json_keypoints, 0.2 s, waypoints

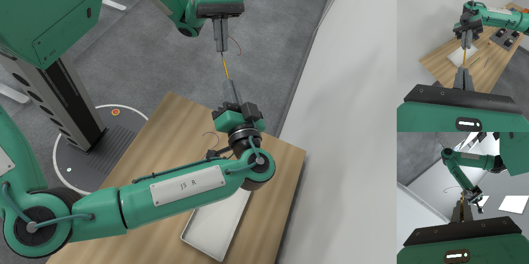R 584 21 310, -58 82 3, -69 -51 51, 5. L 522 111 328, 45 -64 -62, -82 -58 0, 3. Camera 655 -363 754, -16 47 -87, 90 44 7
{"right": {"points": [653.5, -76.8, 306.2, 592.7, 27.3, 303.2, 575.5, 14.7, 315.9]}, "left": {"points": [467.5, 188.7, 401.9, 512.8, 104.9, 328.0, 531.3, 118.0, 328.0]}}

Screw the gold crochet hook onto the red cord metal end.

{"right": {"points": [653.9, -77.0, 306.6, 589.7, 25.0, 298.4, 578.2, 16.0, 320.5]}, "left": {"points": [467.5, 188.8, 401.7, 514.1, 105.8, 327.9, 530.5, 117.5, 327.9]}}
